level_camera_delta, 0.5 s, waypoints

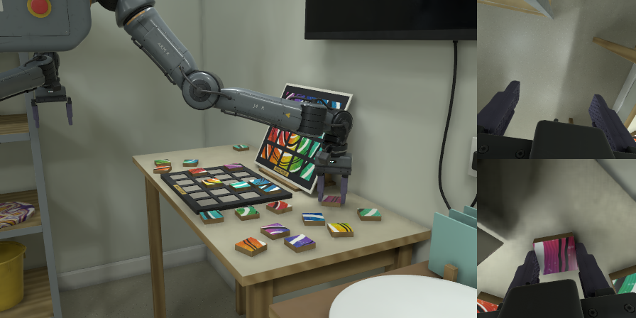R 252 427 1158, 0 100 0, 96 0 -29, 49. L -634 279 1515, 0 100 0, 91 0 42, 94. Base. Camera 1246, 0 26 96, 100 1 0

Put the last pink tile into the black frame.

R498481500500500500494 L500500500 B500500500
